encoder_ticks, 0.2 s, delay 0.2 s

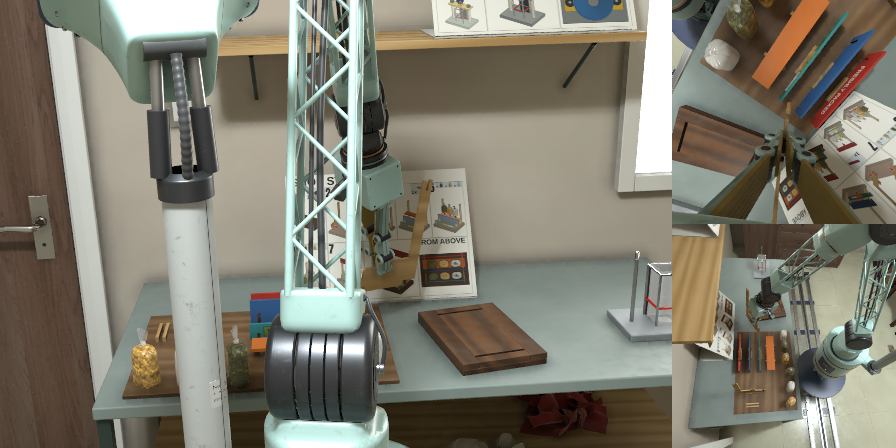R joints 47 15 131 -16 20 -115, 413 -454 151, 11 -25 -96, 98 -11 14, 5. Torso joints 16. Base. Camera -755 611 743, 74 -60 -31, -64 -77 -3
2580,2214,3544,1863,2273,739,5,16,0,0,2048

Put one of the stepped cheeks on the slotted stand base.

2636,2281,3476,1678,2346,988,0,16,0,0,2048
